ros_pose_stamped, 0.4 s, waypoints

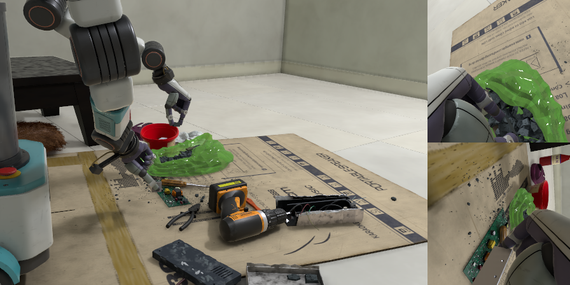R 378 125 91, 62 -6 -78, -1 100 -9, 36, tips 17 6 123, 14 82 123, 7 32 70, -8 29 64, -17 31 56. L 523 393 176, -15 -7 -99, -94 -31 16, 4, tips 17 -29 122, 16 -62 122, 7 -33 70, -8 -29 64, -17 -31 56. Camera 132 -955 530, 34 89 -29, 94 -35 3
right_pose: {position: {x: 0.3777, y: 0.1249, z: 0.0911}, orientation: {x: -0.019, y: 0.944, z: -0.039, w: 0.328}}
right_gripper: {position: 0.0360}
right_thumb: {thumb_x: 0.0166, thumb_y: 0.0061, thumb_z: 0.1226}
right_index: {index_x: 0.0143, index_y: 0.0818, index_z: 0.1228}
right_middle: {middle_x: 0.0072, middle_y: 0.0324, middle_z: 0.0698}
right_ring: {ring_x: -0.0075, ring_y: 0.0286, ring_z: 0.0641}
right_little: {little_x: -0.0169, little_y: 0.0310, little_z: 0.0564}
left_pose: {position: {x: 0.5230, y: 0.3933, z: 0.1764}, orientation: {x: 0.807, y: -0.584, z: -0.042, w: 0.072}}
left_gripper: {position: 0.0036}
left_thumb: {thumb_x: 0.0172, thumb_y: -0.0290, thumb_z: 0.1224}
left_index: {index_x: 0.0157, index_y: -0.0622, index_z: 0.1222}
left_middle: {middle_x: 0.0066, middle_y: -0.0329, middle_z: 0.0703}
left_ring: {ring_x: -0.0082, ring_y: -0.0290, ring_z: 0.0642}
left_little: {little_x: -0.0172, little_y: -0.0314, little_z: 0.0562}

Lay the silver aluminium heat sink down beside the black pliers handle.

right_pose: {position: {x: 0.3745, y: 0.1259, z: 0.0733}, orientation: {x: -0.018, y: 0.955, z: -0.035, w: 0.292}}
right_gripper: {position: 0.0208}
right_thumb: {thumb_x: 0.0153, thumb_y: 0.0210, thumb_z: 0.1207}
right_index: {index_x: 0.0162, index_y: 0.0630, index_z: 0.1217}
right_middle: {middle_x: 0.0071, middle_y: 0.0325, middle_z: 0.0698}
right_ring: {ring_x: -0.0078, ring_y: 0.0286, ring_z: 0.0635}
right_little: {little_x: -0.0163, little_y: 0.0310, little_z: 0.0575}
left_pose: {position: {x: 0.5217, y: 0.4276, z: 0.1452}, orientation: {x: 0.818, y: -0.574, z: -0.020, w: 0.029}}
left_gripper: {position: 0.0000}
left_thumb: {thumb_x: 0.0181, thumb_y: -0.0441, thumb_z: 0.1182}
left_index: {index_x: 0.0176, index_y: -0.0494, index_z: 0.1193}
left_middle: {middle_x: 0.0066, middle_y: -0.0329, middle_z: 0.0702}
left_ring: {ring_x: -0.0084, ring_y: -0.0290, ring_z: 0.0627}
left_little: {little_x: -0.0167, little_y: -0.0310, little_z: 0.0574}
